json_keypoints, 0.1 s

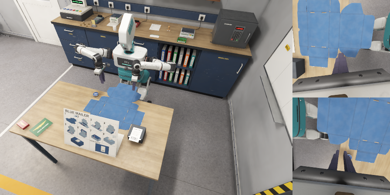R 406 -141 957, -1 0 -100, 100 3 -1, 19. L 414 167 962, 9 -10 -99, -97 -21 -6, 0. Base. Camera 1334 533 1952, -64 -17 -75, -29 96 3
{"right": {"points": [406.1, -141.6, 1076.7, 386.1, -141.9, 956.8, 425.0, -140.9, 956.6]}, "left": {"points": [403.4, 179.2, 1080.5, 404.0, 165.1, 960.9, 423.5, 169.4, 962.2]}, "base": [0.0, 0.0, 0.000]}

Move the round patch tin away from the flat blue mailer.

{"right": {"points": [431.7, -173.4, 1046.3, 397.2, -175.4, 926.5, 465.2, -171.2, 926.2]}, "left": {"points": [424.1, 166.1, 1052.6, 423.4, 130.2, 934.2, 476.7, 157.0, 941.0]}}
